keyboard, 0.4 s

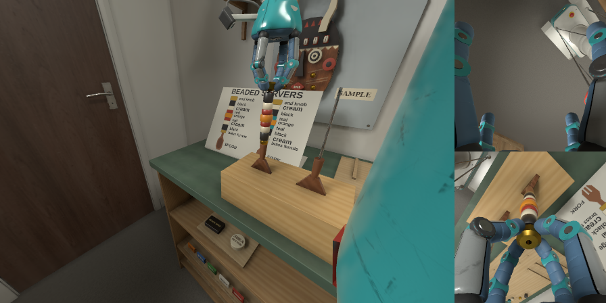R 88 11 338, 1 100 0, 71 -1 71, 17, tips 0 -16 122, 15 0 123, 0 14 122, -16 0 123. L -390 -170 37, 0 100 0, 66 0 75, 126, tips 0 73 123, 73 0 123, 0 -73 123, -73 0 123. Base. Head -49 26. Camera 1104, 0 44 90, 100 0 0

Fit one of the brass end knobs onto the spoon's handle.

R> i1 e46 x15
